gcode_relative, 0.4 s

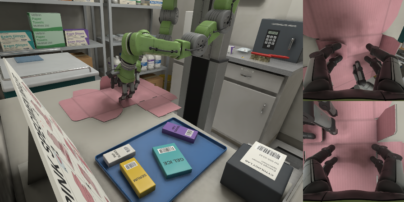R 502 -39 906, 47 0 -88, 0 -100 0, 89, tips 18 -53 147, 18 53 147, -18 54 147, -18 -53 147. L 571 37 924, 0 -42 -91, -1 -91 42, 60, tips 18 38 147, 18 -38 147, -18 -38 146, -18 38 146. Base. Camera 968 709 1279, -59 -67 -46, -77 64 5

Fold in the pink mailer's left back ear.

T1 G91 G1 X0.0 Y0.0 Z0.0 A0.0 B0.0 C0.0 S90.0
T2 G91 G1 X0.0 Y-1.4 Z-2.2 A0.0 B0.0 C0.0 S59.9
T2 M100 (index) 0.0 -1.2 0.0
T2 M100 (middle) 0.0 -1.0 -0.3
